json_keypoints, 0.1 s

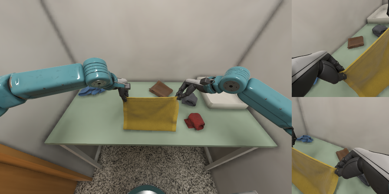R 489 -199 996, -6 53 -85, 100 -1 -7, 0, tips 17 43 124, 22 53 126, 6 41 122. L 510 62 991, -9 -10 -99, -98 19 7, 0, tips 15 -37 125, 21 -49 125, 6 -49 125. Base. Head -5 46. Camera 148 -7 1365, 69 -6 -72, -9 -100 0
{"right": {"points": [495.5, -262.0, 1097.9, 478.8, -198.6, 996.9, 498.8, -198.8, 995.5], "thumb": [16.7, 43.5, 123.8], "index": [22.2, 52.6, 126.4], "middle": [5.8, 41.0, 121.9]}, "left": {"points": [520.8, 73.2, 1109.7, 500.3, 63.4, 991.5, 519.9, 59.7, 990.1], "thumb": [15.2, -37.4, 124.7], "index": [21.3, -49.2, 125.3], "middle": [6.0, -49.2, 125.4]}, "base": [0.0, 0.0, 0.000], "head": [-0.088, 0.803]}

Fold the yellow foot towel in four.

{"right": {"points": [508.1, -264.2, 1084.1, 492.9, -200.7, 982.8, 512.8, -201.1, 981.6], "thumb": [19.4, 74.2, 107.3], "index": [18.4, 27.4, 114.0], "middle": [4.7, 37.3, 119.6]}, "left": {"points": [533.8, 72.1, 1095.8, 514.4, 62.2, 977.4, 534.0, 58.5, 976.1], "thumb": [19.1, -71.2, 107.9], "index": [18.3, -27.7, 114.5], "middle": [5.0, -39.0, 119.6]}, "base": [0.1, -0.1, 0.000]}
